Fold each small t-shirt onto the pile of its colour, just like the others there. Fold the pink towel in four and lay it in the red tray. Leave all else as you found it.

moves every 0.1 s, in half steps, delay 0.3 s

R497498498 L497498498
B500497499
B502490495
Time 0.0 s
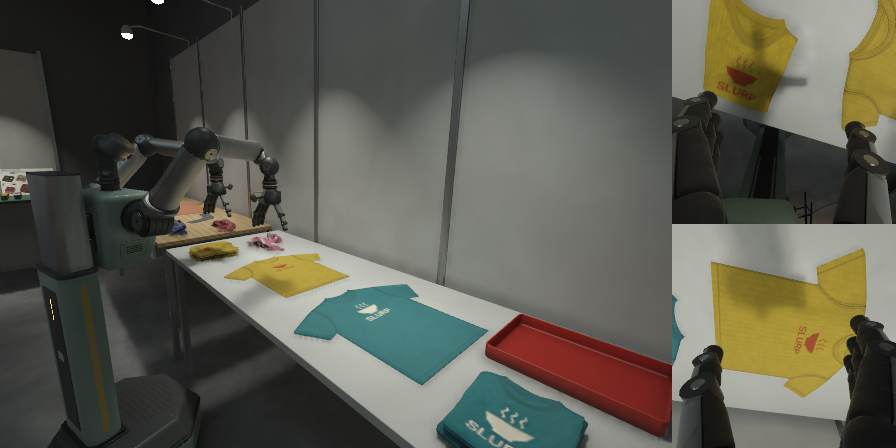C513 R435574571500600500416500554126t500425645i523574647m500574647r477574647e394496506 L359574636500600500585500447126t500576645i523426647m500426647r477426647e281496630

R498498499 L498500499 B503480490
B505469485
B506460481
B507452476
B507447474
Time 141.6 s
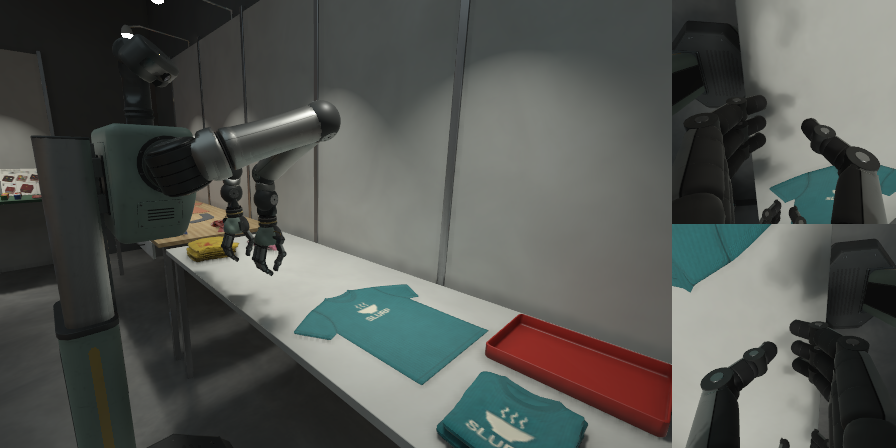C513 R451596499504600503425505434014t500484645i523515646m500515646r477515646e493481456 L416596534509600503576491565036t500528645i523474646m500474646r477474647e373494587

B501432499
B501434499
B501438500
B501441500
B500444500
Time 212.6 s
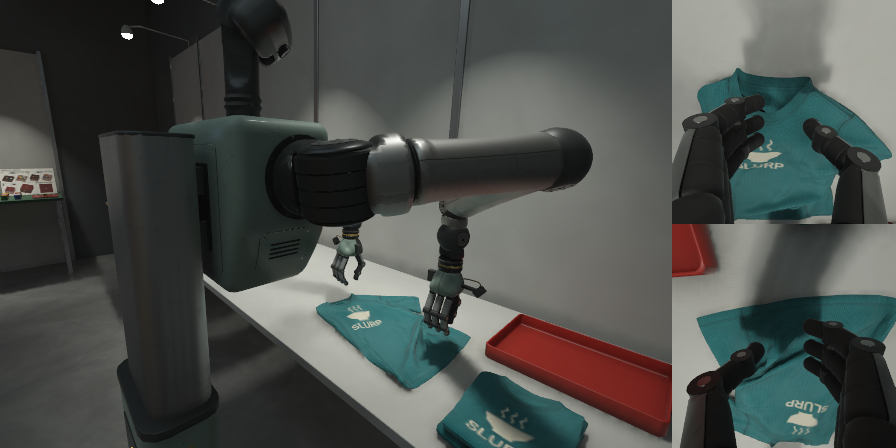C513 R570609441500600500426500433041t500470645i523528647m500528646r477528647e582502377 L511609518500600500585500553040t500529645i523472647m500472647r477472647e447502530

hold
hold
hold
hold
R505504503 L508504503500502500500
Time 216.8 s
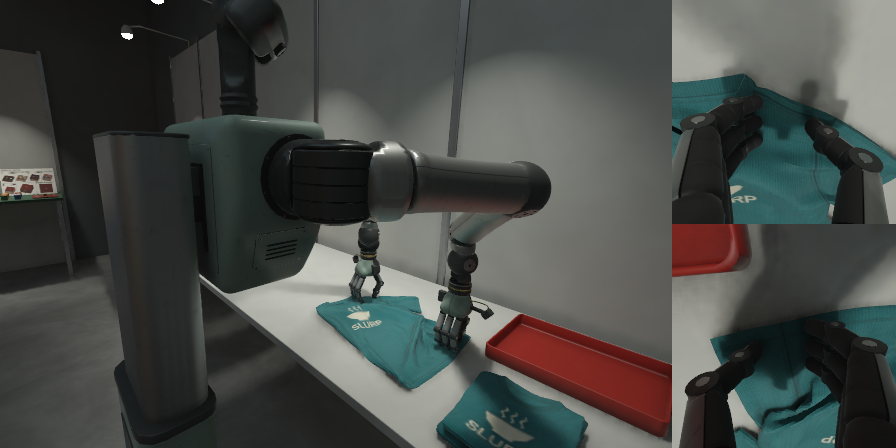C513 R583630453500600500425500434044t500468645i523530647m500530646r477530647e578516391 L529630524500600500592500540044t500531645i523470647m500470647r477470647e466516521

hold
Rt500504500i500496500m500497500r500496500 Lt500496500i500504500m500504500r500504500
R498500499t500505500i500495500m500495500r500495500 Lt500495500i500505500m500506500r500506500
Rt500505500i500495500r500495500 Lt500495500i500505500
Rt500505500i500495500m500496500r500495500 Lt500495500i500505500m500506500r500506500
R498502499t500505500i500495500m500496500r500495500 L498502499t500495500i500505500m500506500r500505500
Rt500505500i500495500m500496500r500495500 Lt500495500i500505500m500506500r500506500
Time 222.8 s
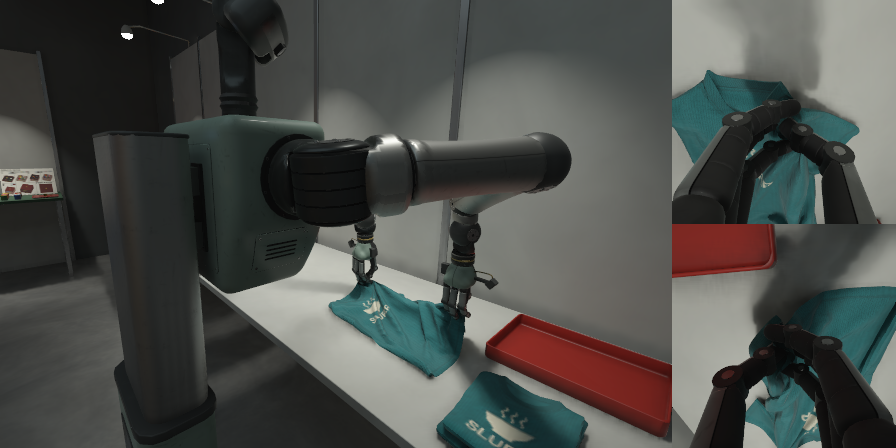C513 R586608455505600505425507434001t500493645i523491641m500512648r477499645e580503384 L527614528505600504587494549000t500504643i523506642m500488650r477507642e458507525

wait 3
R502488501501500498500 L498490503501498498500
R503476502 L497482508502496497500
R506464506502500497500 L497472512502494497500
R507456507503500495500 L496466514502494497500
R509452508505500496500 L497462517503492495500
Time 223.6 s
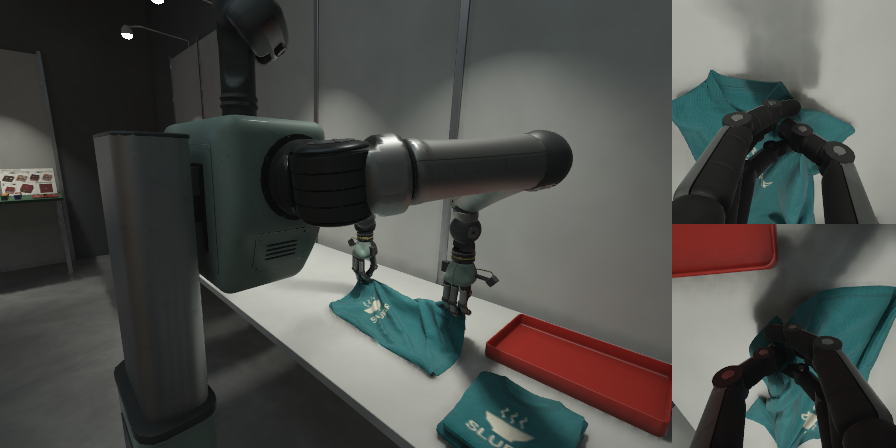C513 R586605456506600505426508434001t500493645i523491641m500512648r477499645e580502384 L528612529506600505586492551000t500504643i523506642m500488650r477507642e457506526

R511450509504500498500e496472500 L497462517503492495500
R511450509502500497500e494474506 L498464515503492495500
R511452512503500495500e494476506 L500464514503492495500
R511452512503500495500 L502464515503492495500
R511452509502502497500 L502466515502492497500
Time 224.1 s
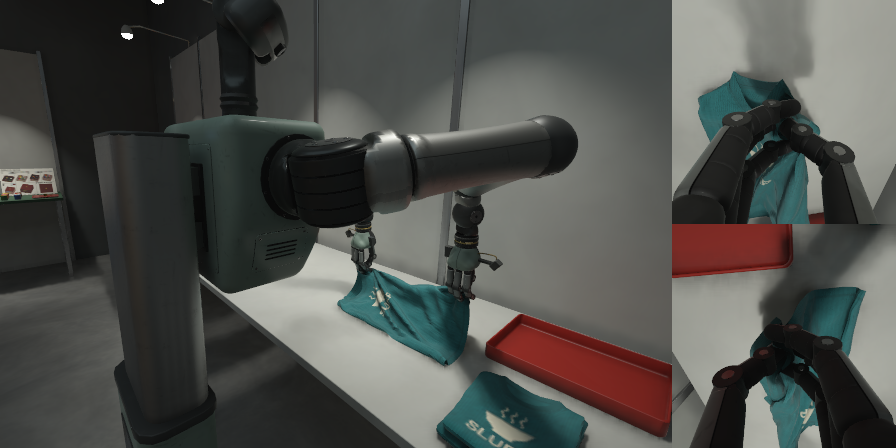C513 R589594458508599508426512434001t500493645i523491641m500512648r477499645e579495382 L527604533509599508582488555000t500504643i523506642m500488650r477507642e452501527

R513452510504502498500 L502464515502494497500
R513454510505500496500 L501466513503494495500
R514452508503500495500 L504466512503496495500
R514452508503500495500 L506464513505496496500
R514454511505500496500 L506466513505496496500
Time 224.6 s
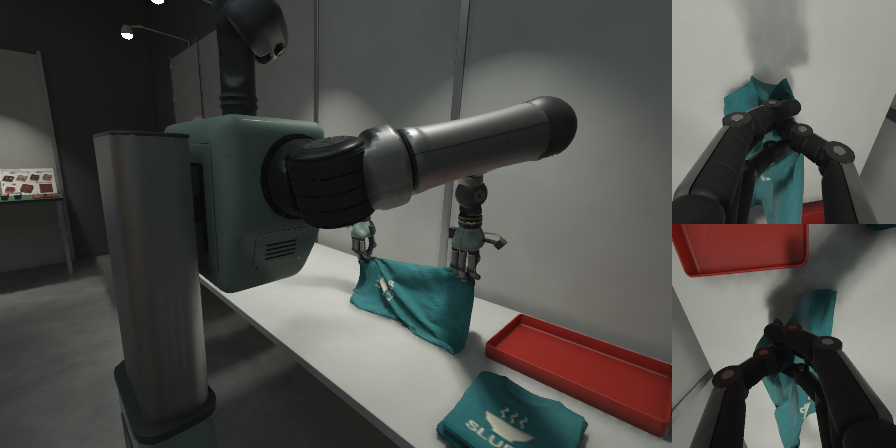C513 R593582462512599511426516435001t500493645i523491641m500512648r477499645e578489382 L528594538512599511578484561000t500504643i523507641m500488650r477507642e449497528

R516454512505500496500 L504468512503496495500
R514452511503500495500 L506466513503496495500
R514454511503500495500 L506468513503496495500e503482495
R511464509e488478511 L504474509502496497500
R508474505502500497500e489478510 L504480505
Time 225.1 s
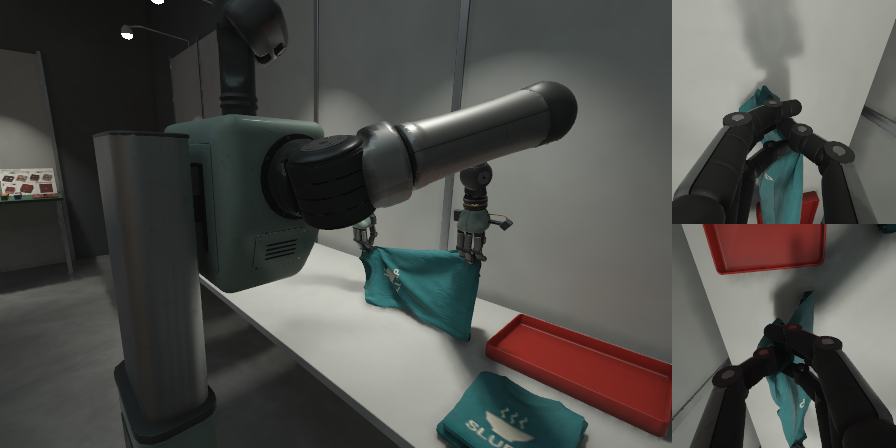C513 R597569465516598515427522435001t500493645i523491641m500512648r477499645e576483382 L530586542516598514575478563000t500504643i523507641m500488650r477507642e447494528

R503484502e493488507 L502490501501498498500
Re497498505 L500496500
hold
hold
hold
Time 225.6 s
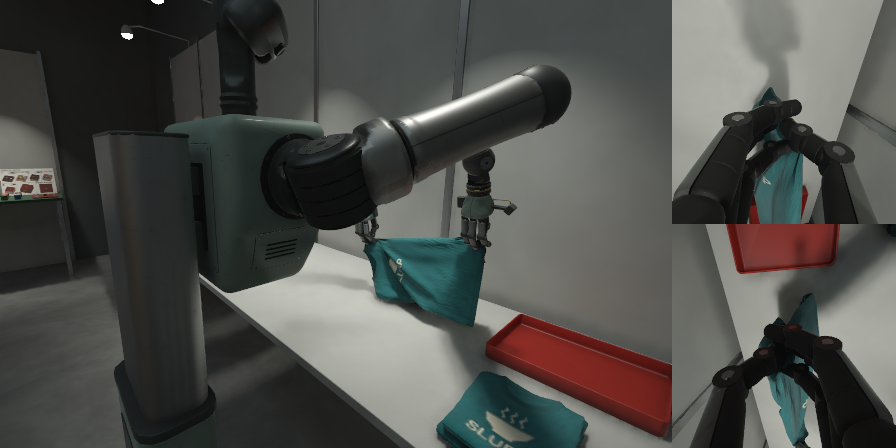C513 R600562467519597516428525436001t500493645i523491641m500512648r477499645e574479383 L532581544518597516572475565000t500504643i523507641m500488650r477507642e447491528

hold
hold
hold
hold
hold
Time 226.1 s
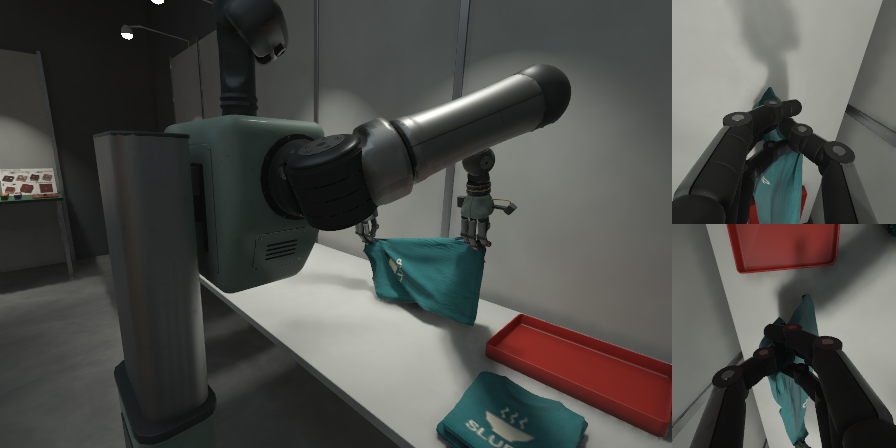C513 R600562467519597516428525436001t500493645i523491641m500512648r477499645e574479383 L532581544519597516572475565000t500504643i523507641m500488650r477507642e447491528

hold
hold
hold
hold
hold
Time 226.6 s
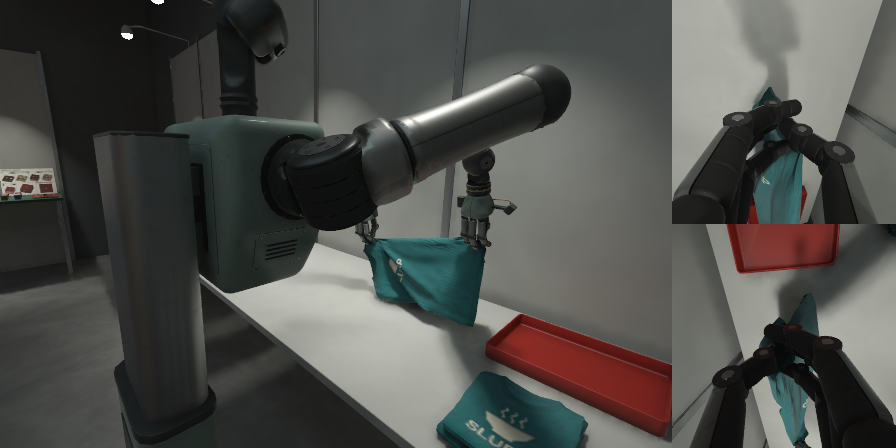C513 R600562467519597516428525436001t500493645i523491641m500512648r477499645e574479383 L532581544519597516572475565000t500504643i523507641m500488650r477507642e447491528

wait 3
R490506489502500501500 L489502491
R481514481 L478506482
R470524472501500498500 L469514471501500498500
R463532465 L462518467
R460536463501500498500 L458522465503500499500
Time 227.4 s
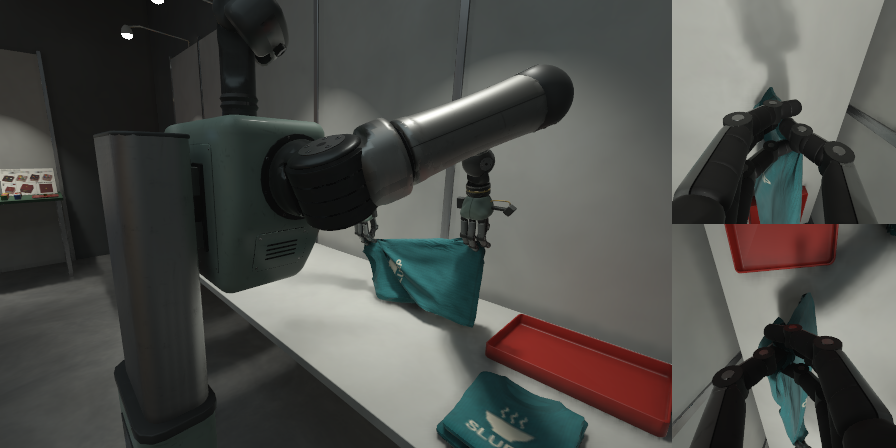C513 R598564466518597517427525436001t500493645i523491641m500512648r477499645e575480380 L530582542519597516572475564000t500504643i523507641m500488650r477507642e445491528

R460536463 L458524465503500499500
R461536464503500499500 L461526464501500498500
R461538464504500498500 L461524464501500498500
R461538464 L460526466
R463538465e506514487 L462528467501500498500
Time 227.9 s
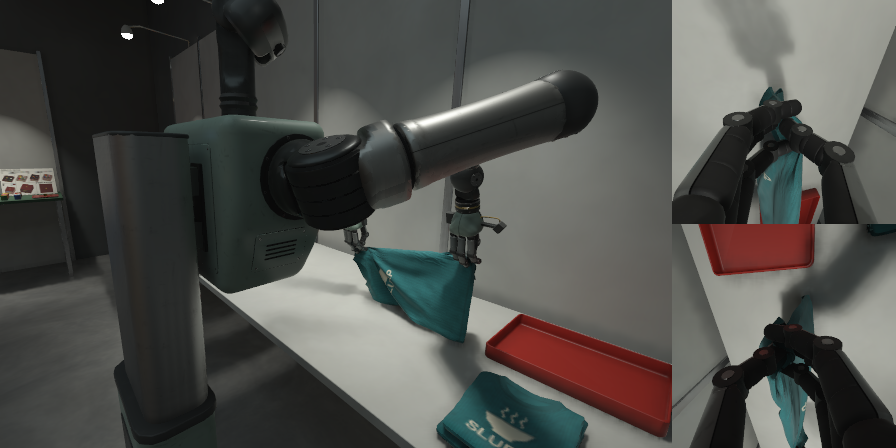C513 R587575456520596519428527436001t500493645i523491641m500512648r477499645e579484372 L519589532520596518572473564000t500504643i523507641m500488650r477507642e437494531

R463540465501500498500e505514489 L462530467
R462540467 L462532467
R463542465 L462532467501500498500
R465542466501500498500 L462532467e489512503
R464542468 L462534467
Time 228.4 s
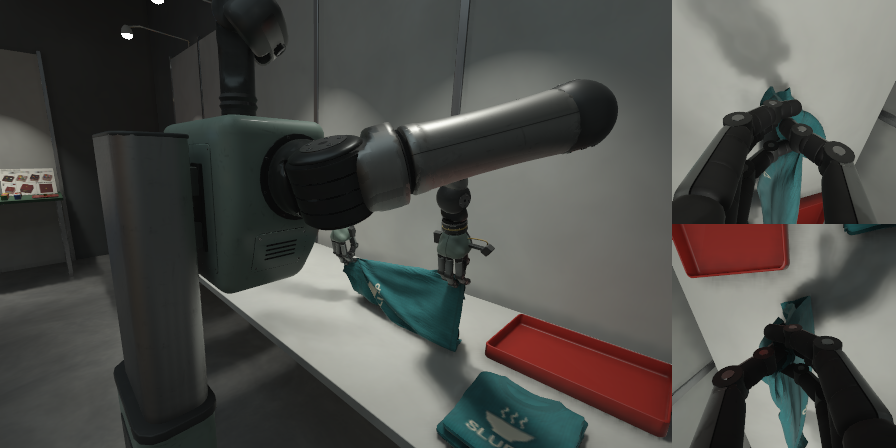C513 R578585447521596520428529437001t500493645i523491641m500512648r477499645e581489367 L510596524521596519572472564000t500504643i523507641m500488650r477507642e431499533

R464540468 L464532468501500498500
R462540467501500498500 L462534467
R462540467 L464532468501500498500
R463540465501500498500e504520500 L462532467
R463540465 L462532467503500499500
